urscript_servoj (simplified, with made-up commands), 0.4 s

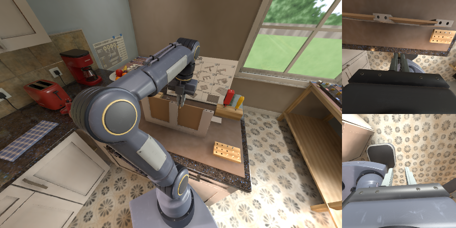R joints -46 -40 -32 127 142 -96 -160, 201 -331 1125, -1 0 -100, 0 -100 0, 32. L joints 29 -19 0 93 -19 96 11, 218 432 1254, -2 2 -100, 69 -72 -3, 6. Torso joints 577. Base. Head 65 45. Camera 4 74 1594, 30 64 -70, 91 -42 0
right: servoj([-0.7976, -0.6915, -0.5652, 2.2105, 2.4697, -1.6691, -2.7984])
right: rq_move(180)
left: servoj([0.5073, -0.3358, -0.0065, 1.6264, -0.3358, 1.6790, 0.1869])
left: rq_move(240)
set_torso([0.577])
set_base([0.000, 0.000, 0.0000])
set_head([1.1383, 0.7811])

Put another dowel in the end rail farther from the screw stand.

left: servoj([0.5581, -0.2400, -0.2683, 1.3477, -0.3397, 1.7718, -0.1619])
left: rq_move(255)
set_base([0.000, 0.000, 0.0006])
set_head([1.1361, 0.7811])
